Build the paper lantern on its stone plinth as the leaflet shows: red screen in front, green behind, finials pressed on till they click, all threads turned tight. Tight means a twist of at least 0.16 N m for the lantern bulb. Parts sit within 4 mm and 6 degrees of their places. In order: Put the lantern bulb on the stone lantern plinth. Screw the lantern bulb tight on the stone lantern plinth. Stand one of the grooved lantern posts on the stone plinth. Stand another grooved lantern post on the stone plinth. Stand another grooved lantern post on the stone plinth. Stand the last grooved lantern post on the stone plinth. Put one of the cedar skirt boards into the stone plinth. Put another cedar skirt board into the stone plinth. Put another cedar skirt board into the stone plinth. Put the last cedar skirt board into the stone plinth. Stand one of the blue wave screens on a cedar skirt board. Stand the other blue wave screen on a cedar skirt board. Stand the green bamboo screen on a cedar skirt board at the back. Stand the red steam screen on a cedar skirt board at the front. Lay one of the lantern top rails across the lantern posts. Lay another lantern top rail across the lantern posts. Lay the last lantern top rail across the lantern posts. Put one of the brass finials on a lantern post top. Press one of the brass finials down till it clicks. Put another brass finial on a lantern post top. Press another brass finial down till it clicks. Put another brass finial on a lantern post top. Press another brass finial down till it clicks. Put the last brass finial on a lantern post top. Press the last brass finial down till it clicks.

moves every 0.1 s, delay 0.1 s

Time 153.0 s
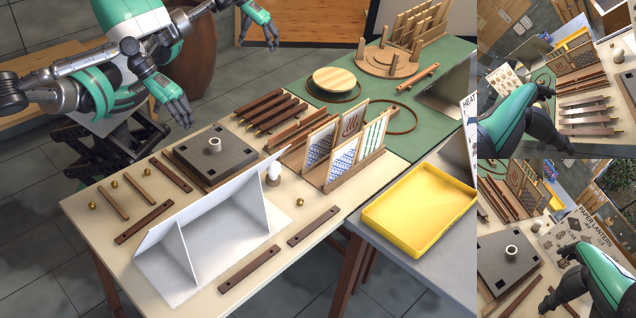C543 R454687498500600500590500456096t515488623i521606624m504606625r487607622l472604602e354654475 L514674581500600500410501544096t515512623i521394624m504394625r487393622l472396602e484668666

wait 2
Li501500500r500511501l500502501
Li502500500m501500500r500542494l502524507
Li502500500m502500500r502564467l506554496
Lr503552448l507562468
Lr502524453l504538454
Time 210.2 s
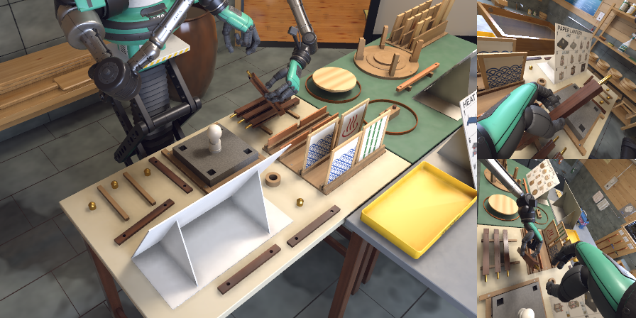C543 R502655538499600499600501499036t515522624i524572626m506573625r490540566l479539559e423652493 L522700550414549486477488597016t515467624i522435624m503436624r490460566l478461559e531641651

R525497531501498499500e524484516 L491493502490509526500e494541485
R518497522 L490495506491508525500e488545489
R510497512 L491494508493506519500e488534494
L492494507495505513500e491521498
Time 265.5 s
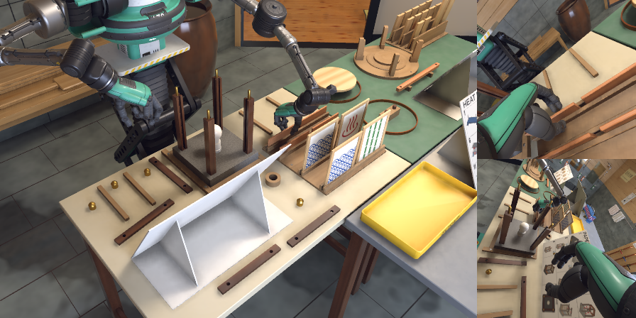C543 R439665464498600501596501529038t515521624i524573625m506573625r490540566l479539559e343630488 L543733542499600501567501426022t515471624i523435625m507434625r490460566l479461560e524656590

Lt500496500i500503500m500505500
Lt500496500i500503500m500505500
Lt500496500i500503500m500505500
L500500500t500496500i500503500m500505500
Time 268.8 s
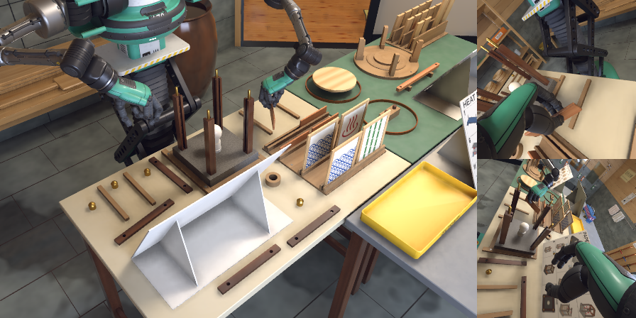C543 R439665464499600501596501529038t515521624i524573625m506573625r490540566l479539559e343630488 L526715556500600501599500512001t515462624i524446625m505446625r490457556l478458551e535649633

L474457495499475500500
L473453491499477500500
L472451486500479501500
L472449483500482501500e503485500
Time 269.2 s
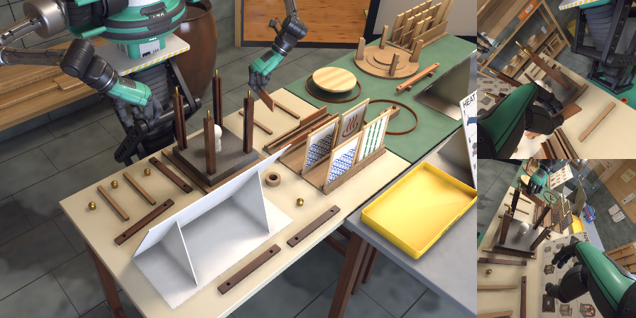C543 R439665464498600501596501529038t515521624i524573625m506573625r490540566l479539559e343630488 L516697554501600500588499548001t515461624i524446625m505446625r490457556l478458551e533642645

L470448479500487500500
L469449475500490500500
L468452472
L469457471500498501500
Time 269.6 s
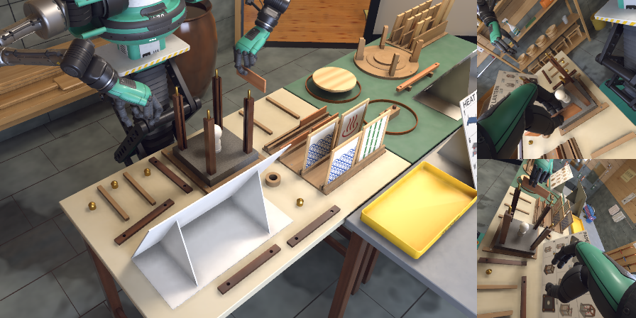C543 R439665464498600501596501529038t515521624i524573625m506573625r490540566l479539559e343631487 L501673544501600500575500566001t515461624i524446625m505446625r490457556l478458551e537637636

L474469475
L480483480
L489499488
L495510495
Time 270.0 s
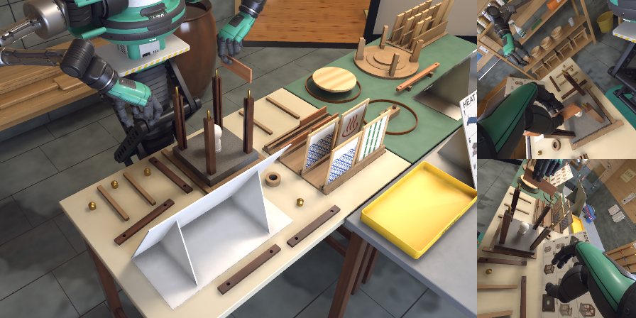C543 R439665464498600501596501529038t515521624i524573625m506573625r490540566l479539559e343631487 L492662535500600500575500566001t515461624i524446625m505446625r490457556l478458551e538635625

L499510499
hold
hold
hold
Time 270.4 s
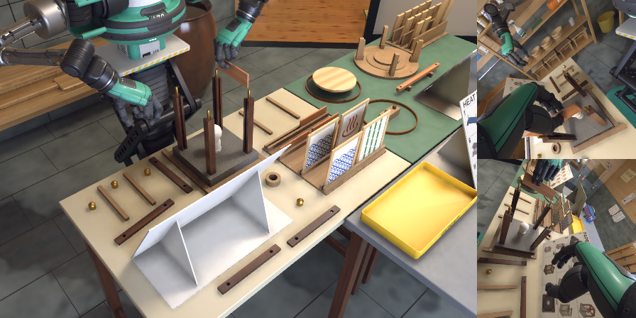C543 R439665464498600501596501529038t515521624i524573625m506573625r490540566l479539559e343631488 L491665533500600500575500566001t515461624i524446625m505446625r490457556l478458551e538637623

L500506501
L500512501499499501500e499501505
L500514501
L500513501
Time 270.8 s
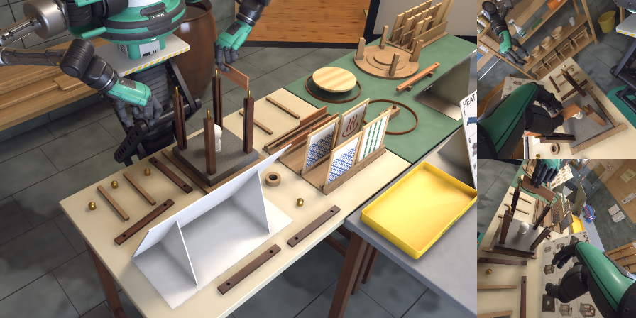C543 R439665464499600501596501529038t515521624i524573625m506573625r490540566l479539559e343631488 L491668533499600500574501567001t515461624i524446625m505446625r490457556l478458551e538637625

L499512501499500500500
L500510500
L500510500
L500510500
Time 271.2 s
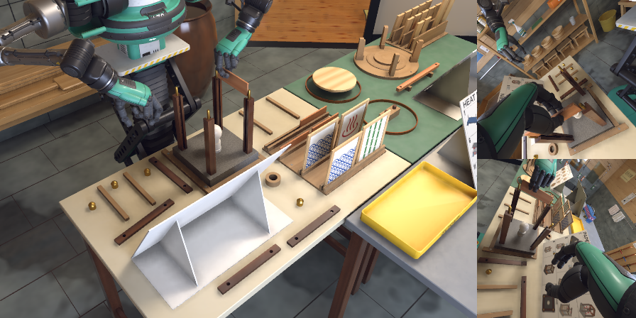C543 R439665464498600501596501529038t515521624i524573625m506573625r490540566l479539559e343630488 L491673533499600499574502567001t515461624i524446625m505446625r490457556l478458551e537639626

L500509500
L500508500
L500505500
hold
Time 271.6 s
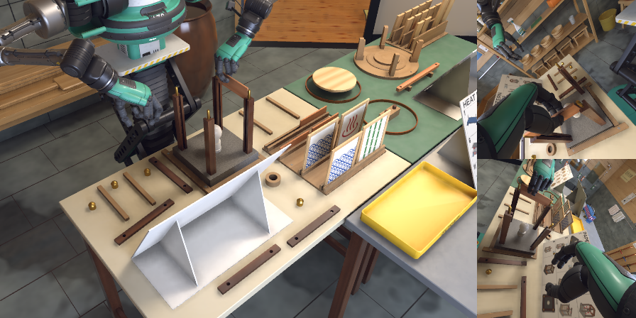C543 R439665464498600501596501529038t515521624i524573625m506573625r490540566l479539559e343630488 L491677533499600499574502567001t515461624i524446625m505446625r490457556l478458551e537640627

hold
hold
L500510500
L500521500
L500533501499501502500
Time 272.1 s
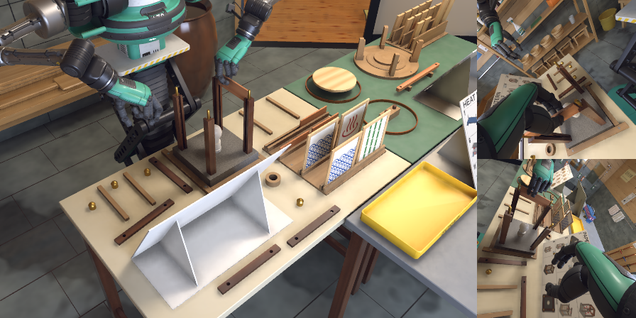C543 R439665464499600501596501529038t515521624i524573625m506573625r490540566l479539559e343630488 L491681533499600499575502567001t515461624i524446625m505446625r490457556l478458551e537642627

L500539501497501503500
L501544501497500503500
L501544501497500503500e496513507
L500544501498500502500e496512503
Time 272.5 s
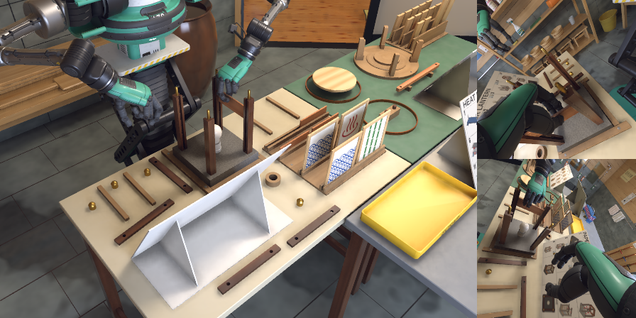C543 R439665464498600501596501529038t515521624i524573625m506573625r490540566l479539559e343630488 L491696533495600495575507566000t515461624i524446625m505446625r490457556l478458551e535647630

L500544500e496514500
L499544500e495516498
L500543500e495515497
L500535500
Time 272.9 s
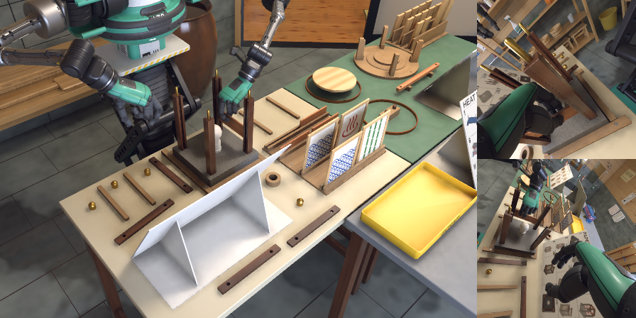C543 R439665464498600501596501529038t515521624i524573625m506573625r490540566l479539559e343631488 L491715533494600494575509566000t515461624i524446625m505446625r490457556l478458551e534653630

L500527500
L499515501
hold
hold
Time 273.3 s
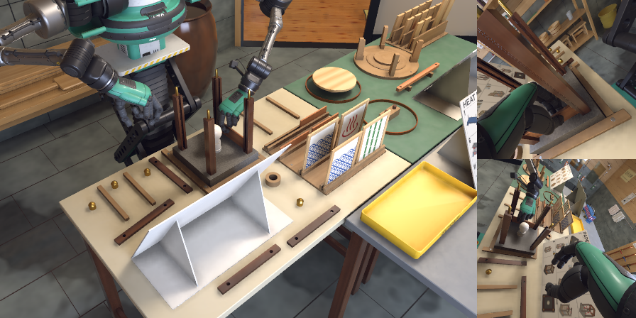C543 R439665464498600501596501529038t515521624i524573625m506573625r490540566l479539559e343630488 L491725533494600494575509566000t515461624i524446625m505446625r490456556l478458551e532657629

L500500500t501488496i499506498m500506497
Lt500496499i500502499m500502499
Lt500501500i500499500m500499500
L500498500t500501500m500499500
L500491500t500502500i499498500m500498500
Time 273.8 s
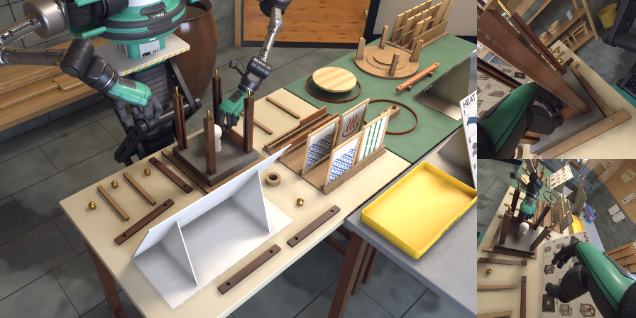C543 R439665464498600501596501529038t515521624i524573625m506573625r490540566l479539559e343630488 L491725533494600494575509566003t515462624i524445626m505445625r490457556l478458551e532657629

L500480500t500502500i500498500m500498500
L500466500t500505500i500493500m500494500r500501501l500501501
L500456500t500508500i500490500m500491500r500501502l500500503
L500451500r500502506l500501503
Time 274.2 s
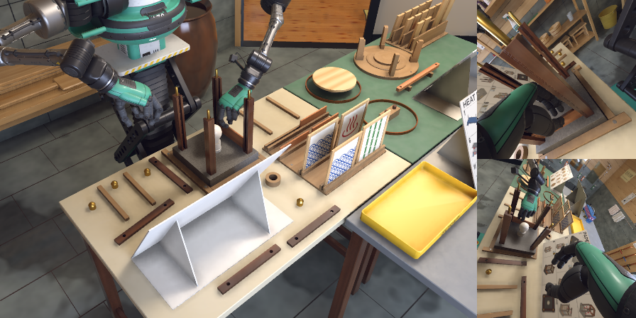C543 R439665464498600501596501529038t515521624i524573625m506573625r490540566l479539559e343630488 L490717533494600494575509566009t515465624i524442626m505442625r490457556l478458551e533655630

L499450500m501495500r500501504l501502506
L500452500501500501500r500502506e505483499
L500457500t500501500r500501505l500500503e505483499
L501469501500497501500l500500502
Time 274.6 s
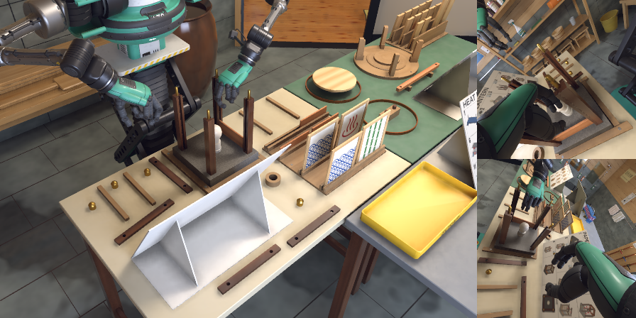C543 R439665464499600501596501529038t515521624i524573625m506573625r490540566l479539559e343630488 L490696534494600494575509566023t515472624i524434626m506434625r490459561l478461557e535648631

L504484502501493500500
L511499505501486500500r500500501
L519509507501480500500l501500501
L526518508502476500500
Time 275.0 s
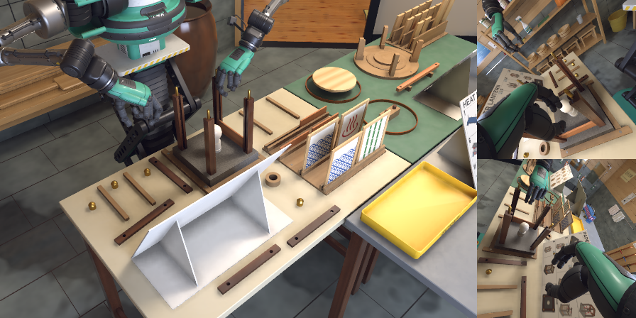C543 R439665464499600501596501529038t515521624i524573625m506573625r490540566l479539559e343630488 L493688534494600494567508574024t515472624i524434626m506434625r490460565l478461559e536644634

L530523506502474500500
L532526503502474500500
L533527500501474499500
L533527498501474499500
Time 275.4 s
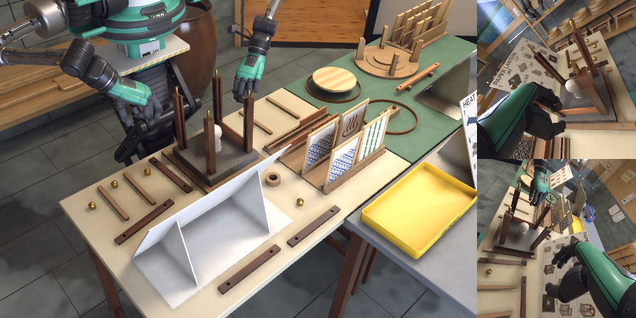C543 R439665464499600501596501529038t515521624i524573625m506573625r490540566l479539559e343630488 L506699537496600495532506595024t515472624i523434626m506434625r490460566l479461559e534643644

L533527496502474499500
L534526494502473499500
L533526492502473499500
L533524489501473499500
